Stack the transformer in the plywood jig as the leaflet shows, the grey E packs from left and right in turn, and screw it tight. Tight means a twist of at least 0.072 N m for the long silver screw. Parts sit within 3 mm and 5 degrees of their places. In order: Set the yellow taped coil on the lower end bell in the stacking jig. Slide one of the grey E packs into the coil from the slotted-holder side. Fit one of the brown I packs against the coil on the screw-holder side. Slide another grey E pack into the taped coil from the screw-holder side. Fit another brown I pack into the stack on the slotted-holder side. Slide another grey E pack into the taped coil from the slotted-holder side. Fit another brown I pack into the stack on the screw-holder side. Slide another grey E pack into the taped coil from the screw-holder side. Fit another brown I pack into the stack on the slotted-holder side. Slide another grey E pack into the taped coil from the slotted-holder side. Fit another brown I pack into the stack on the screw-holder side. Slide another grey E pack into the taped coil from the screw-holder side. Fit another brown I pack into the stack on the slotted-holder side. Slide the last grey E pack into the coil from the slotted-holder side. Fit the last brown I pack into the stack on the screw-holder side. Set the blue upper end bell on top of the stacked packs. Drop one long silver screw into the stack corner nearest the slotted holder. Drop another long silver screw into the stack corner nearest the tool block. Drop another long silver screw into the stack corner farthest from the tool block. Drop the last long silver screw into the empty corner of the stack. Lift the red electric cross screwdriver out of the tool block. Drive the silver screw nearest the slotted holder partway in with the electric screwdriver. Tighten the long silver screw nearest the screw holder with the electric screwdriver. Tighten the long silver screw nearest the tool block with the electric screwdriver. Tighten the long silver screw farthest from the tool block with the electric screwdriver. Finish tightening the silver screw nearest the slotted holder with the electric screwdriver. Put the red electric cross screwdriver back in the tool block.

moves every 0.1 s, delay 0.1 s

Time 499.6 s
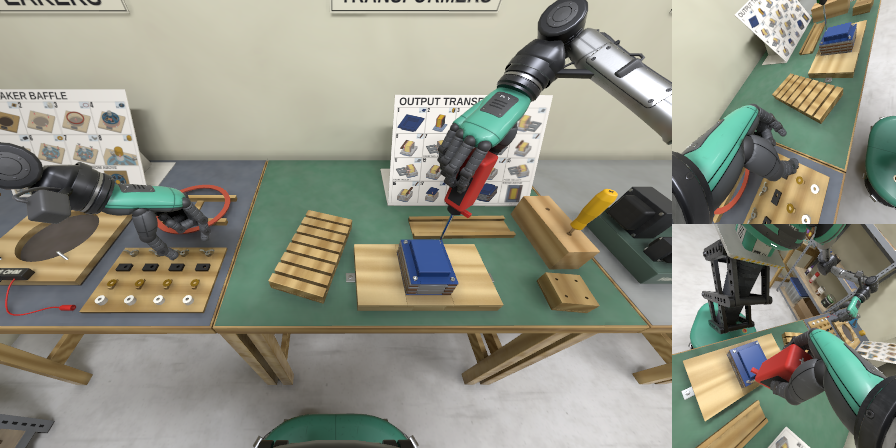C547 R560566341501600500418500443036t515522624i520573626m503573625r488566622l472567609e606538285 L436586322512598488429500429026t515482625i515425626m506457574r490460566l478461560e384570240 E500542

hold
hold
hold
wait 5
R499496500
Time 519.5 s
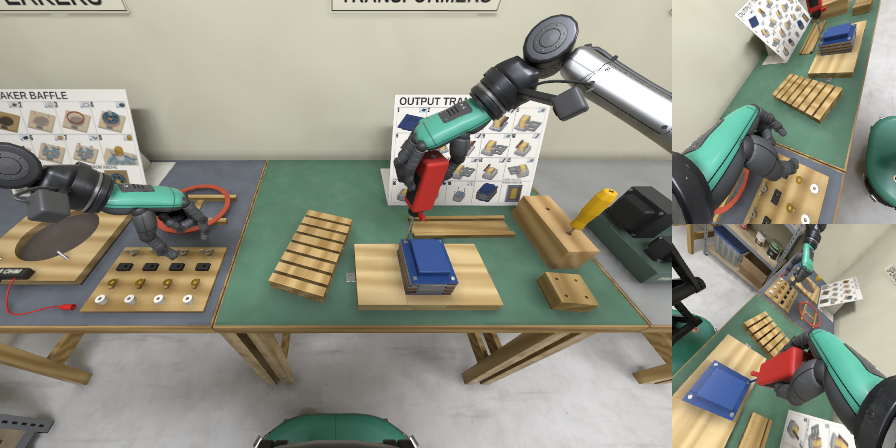C547 R541568341499600501400499499036t506521623i521570625m505575625r488566622l472567609e612540279 L436586322512598488429500429026t515482625i515425626m506457574r490460566l478461560e384570241 E500542

hold
Rt521533490i498485496m498483495
Rt522534489
hold
Rt524535488
hold
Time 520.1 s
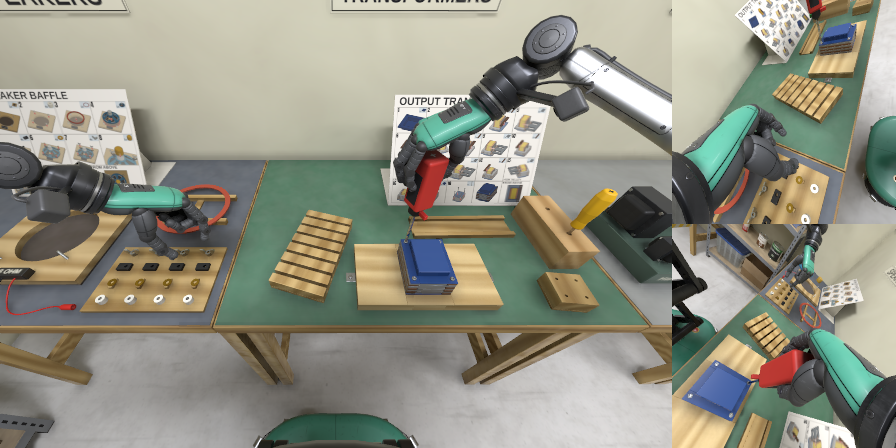C547 R541568341499600501400499498036t503521623i521569625m505575625r488566622l472567609e611540279 L436586322512598488429500429026t515482625i515425626m506457574r490460566l478461560e385570241 E500542

Rt526535488
R501504501500502499500
R501503501500501499500
R501503501499498499500
R502502501499494499500
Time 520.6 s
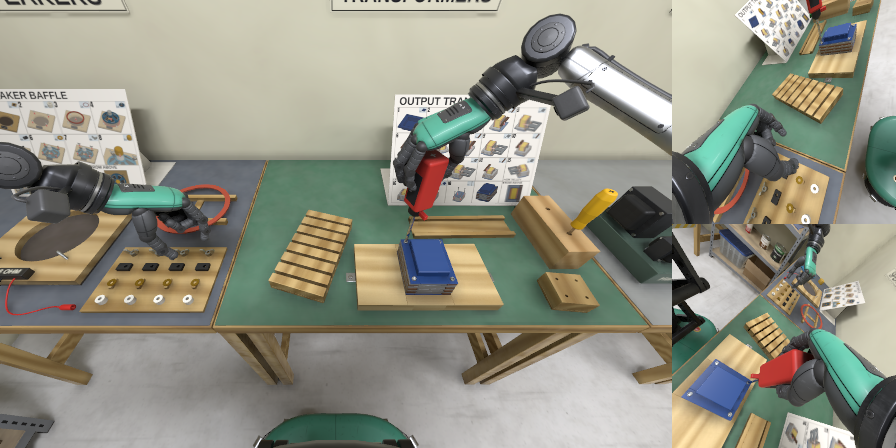C547 R541568341499600500400499494036t505521623i521569625m505575625r488566622l472567609e610540280 L436586322512598488429500429026t515482625i515425626m506457574r490460566l478461560e384570241 E500542

R501501501500492499500
R501500501500490500500
R501500500500489500500t522536487m499485496
R501500500500488500500
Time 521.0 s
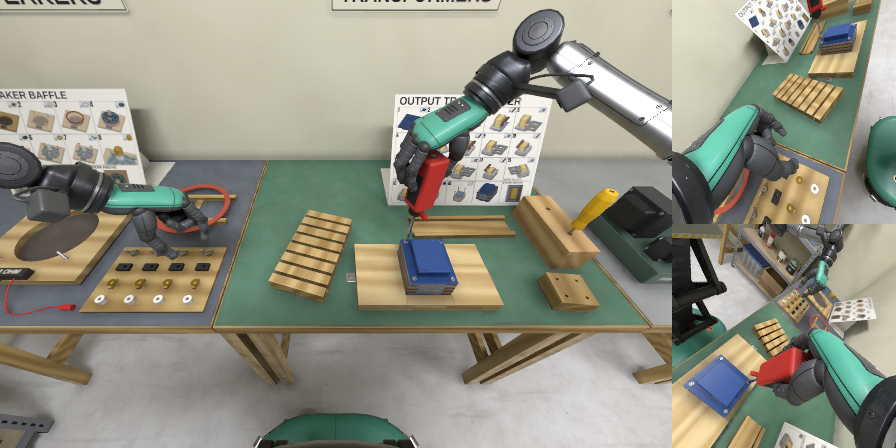C547 R541568341499600500403499476036t512521624i520571625m503574625r488566622l472567609e607540283 L436586322512598488429500429026t515482625i515425626m506457574r490460566l478461560e384570240 E500542

R501500500500488499500
R501500499500488499500m500488496
R500500499500489500500
R500500500500490500500t513535487i500482495
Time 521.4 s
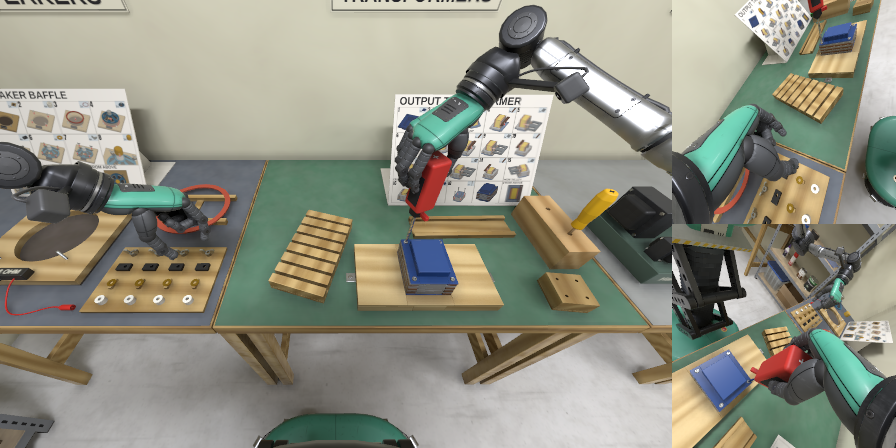C547 R541568341499600500410499457036t520521624i520572625m503572624r488566622l472567609e603540287 L436586322512598488429500429026t515482625i515425626m506457574r490460566l478461560e385570240 E500542

R500500500500493500500
R500500499500496500500t508533488i500480495m501490497
R501500499500498499500
Rt504533489
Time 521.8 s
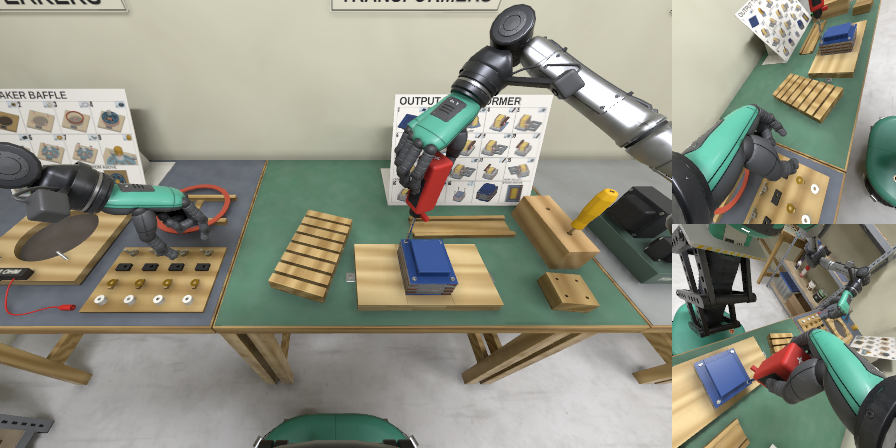C547 R541568341499600500414499448035t524522624i520572625m503571624r488566622l472567609e600540289 L436586322512598488429500429026t515482625i515425626m506457574r490460566l478461560e384570240 E500542

hold
Rt502532489
hold
Rt501532489
R500500500500501500500
R500500500500498500500t500532489
R500500501500495500500
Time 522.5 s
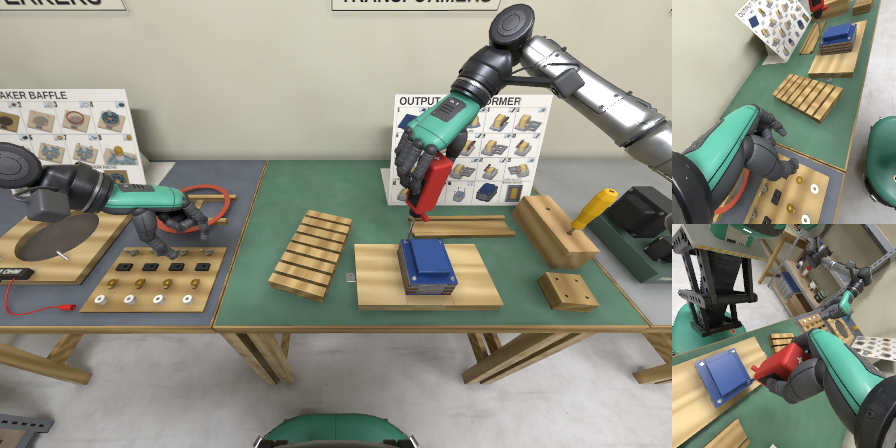C547 R541568341499600500414499448035t523522624i519573626m503571625r488566622l472567609e600540289 L436586322512598488429500429026t515482625i515425626m506457574r490460566l478461560e384570240 E500542

R500500501500495500500t498532489
hold
hold
R500499499t497532489
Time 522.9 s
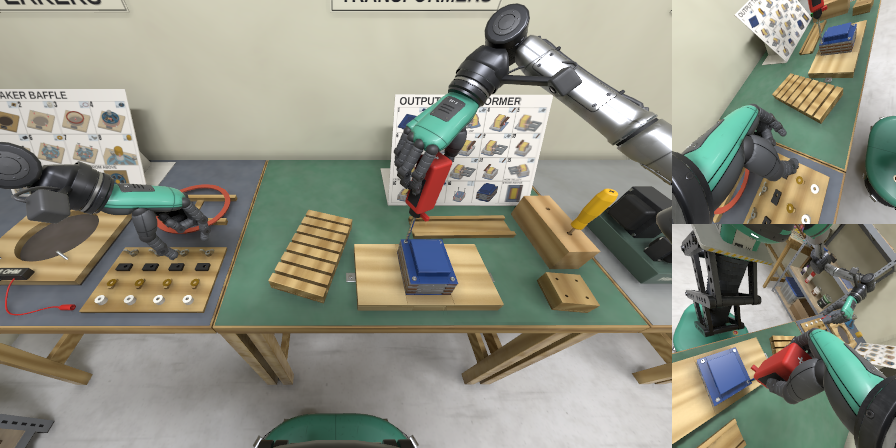C547 R541568342499600500417499444035t522522624i519573626m503571625r488566622l472567609e599540290 L436586322512598488429500429026t515482625i515425626m506457574r490460566l478461560e385570240 E500542

hold
R500498500t496532489i501479494
R500496500
R500495500
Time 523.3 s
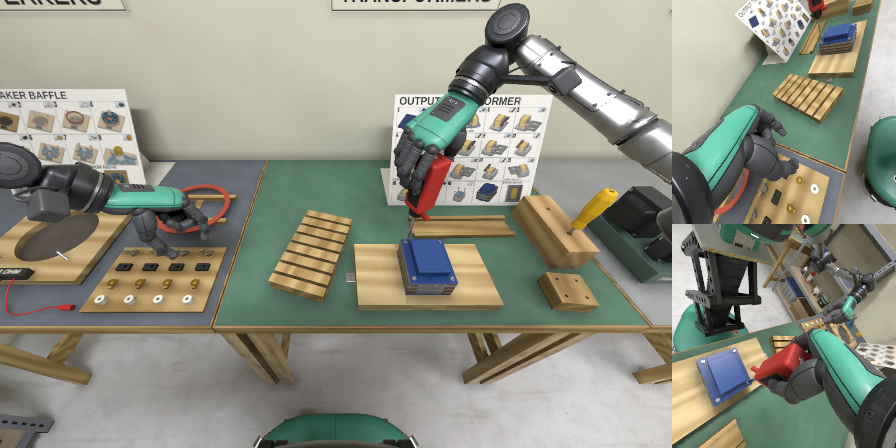C547 R541567341499600500417499444035t518522624i519573626m503572625r488566622l472567609e599540290 L436586322512598488429500429026t515482625i515425626m506457574r490460566l478461560e384570240 E500542

R500494500t498532489m501488496
R500494500
R500495499
R500496499e501495500
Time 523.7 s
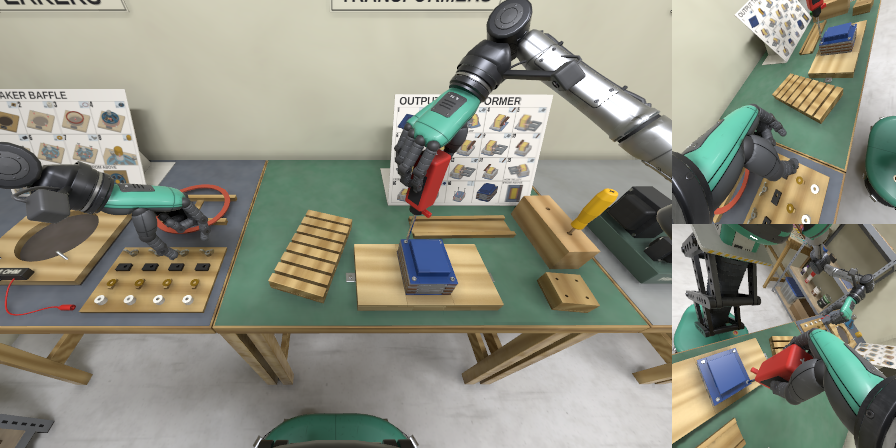C547 R541566342499600500417499444036t515522624i520573626m503573625r488566622l472567609e599540290 L436586322512598488429500429026t515482625i515425626m506457574r490460566l478461560e384570240 E500542

hold
hold
hold
hold
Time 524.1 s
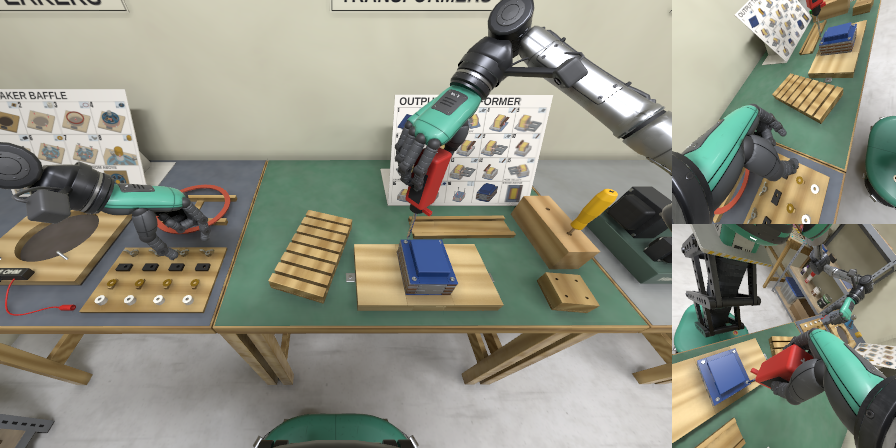C547 R541565341499600500417499444036t514522624i520572626m503574625r488566622l472567609e599539290 L436586322512598488429500429026t515482625i515425626m506457574r490460566l478461560e384570240 E500542

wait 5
R500496500
R500491500
R503483501500502500500
R507477503501505499500
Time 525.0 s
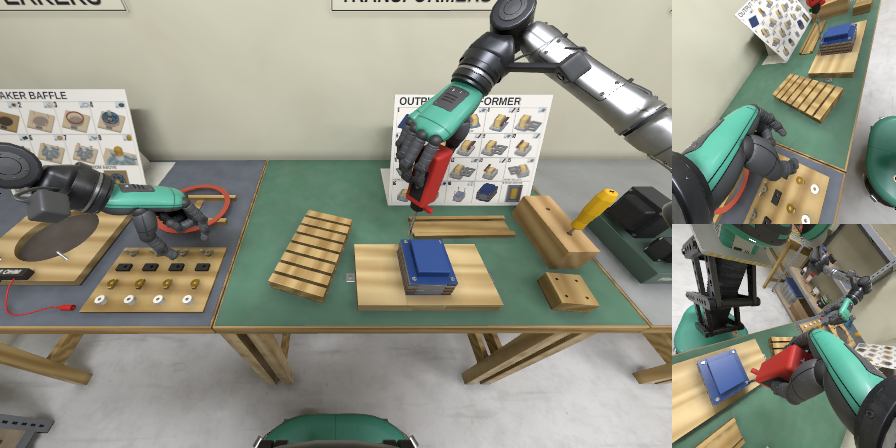C547 R542562342499600500417499445036t514522624i520572626m503574625r488566622l472567609e599537290 L436586322512598488429500429026t515482625i515425626m506457574r490460566l478461560e384570240 E500542

R514471507501509499500
R521467511501512499500
R526467513501516499500
R529470514501518499500
